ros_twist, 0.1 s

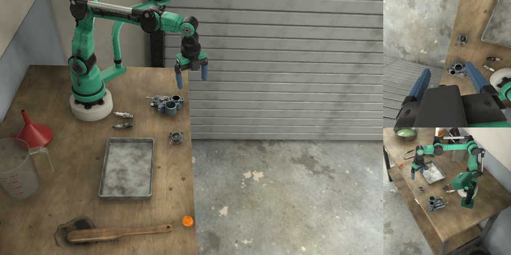R 324 165 225, 8 6 -99, -37 -92 -8, 70. Camera 821 -432 852, -43 53 -73, 73 68 6

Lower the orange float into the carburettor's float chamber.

twist: {linear: {x: 0.185, y: -0.124, z: -0.072}, angular: {x: -0.04, y: -0.26, z: 0.04}}
gripper: {position: 0.066}
